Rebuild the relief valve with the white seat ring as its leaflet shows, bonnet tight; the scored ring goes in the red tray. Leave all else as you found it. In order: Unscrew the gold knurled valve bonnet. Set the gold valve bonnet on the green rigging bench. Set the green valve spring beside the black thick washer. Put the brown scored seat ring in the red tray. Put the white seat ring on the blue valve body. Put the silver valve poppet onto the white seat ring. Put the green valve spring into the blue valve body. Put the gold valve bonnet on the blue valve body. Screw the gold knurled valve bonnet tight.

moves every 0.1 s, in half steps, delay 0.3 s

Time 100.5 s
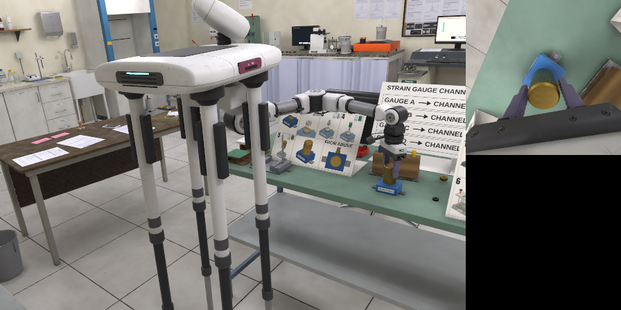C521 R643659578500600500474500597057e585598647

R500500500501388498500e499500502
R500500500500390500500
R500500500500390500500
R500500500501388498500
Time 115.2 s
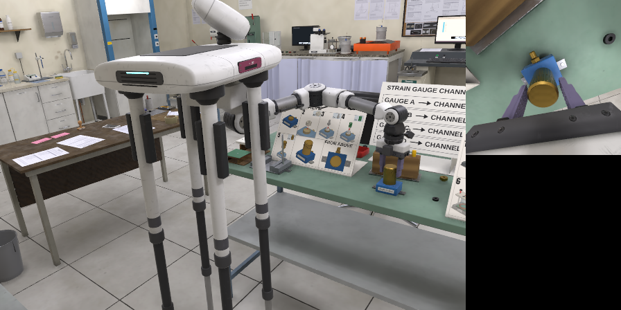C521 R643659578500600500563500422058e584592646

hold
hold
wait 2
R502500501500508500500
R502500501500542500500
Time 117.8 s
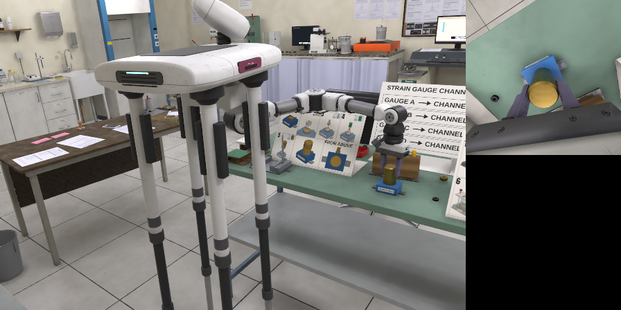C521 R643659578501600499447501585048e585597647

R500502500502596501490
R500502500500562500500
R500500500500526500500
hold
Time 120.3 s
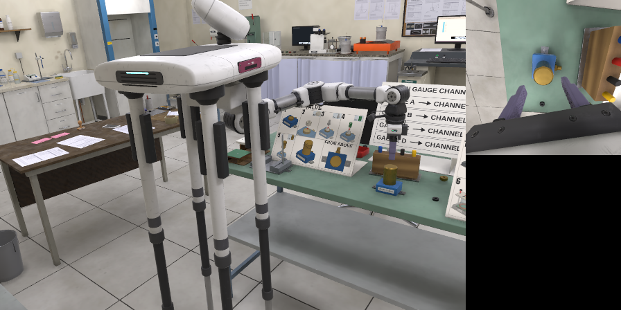C521 R643639578500600500536500593066e584589646

hold
hold
hold
hold
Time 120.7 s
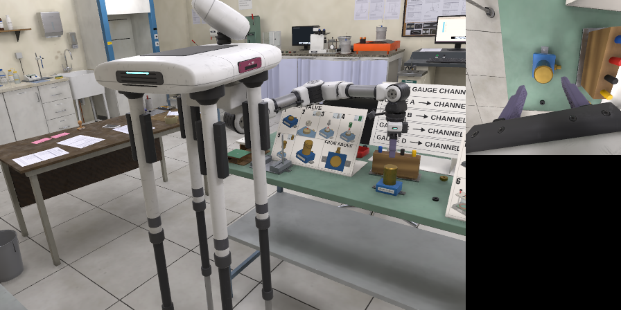C521 R643638578500600500536500593066e584588646

hold
hold
hold
hold
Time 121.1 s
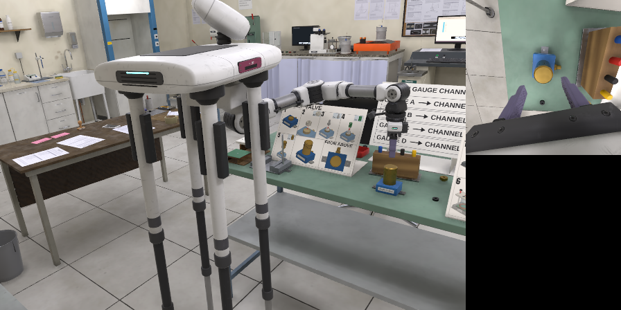C521 R643638578500600500536500593066e584588646

done
